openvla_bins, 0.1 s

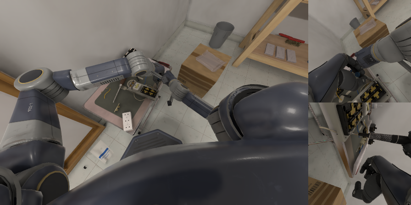R 114 -165 704, 43 -36 83, -85 -48 23, 13, tips 18 27 106, 18 67 108, 7 44 74, -10 40 66, -21 39 59. L 20 -127 586, 0 40 92, -59 74 -33, 5, tips 18 -37 124, 24 -56 125, 6 -57 125, -10 -43 56, -22 -42 51. Camera 1083, 0 -44 -90

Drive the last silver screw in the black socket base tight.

128 128 128 128 128 128 35 128 128 128 128 128 128 128 128 128 128 128 128 128 128 128 128 128 128 127 141 154 0 128 128 128 128 128 128 128 128 128 128 128 128 128 128 128
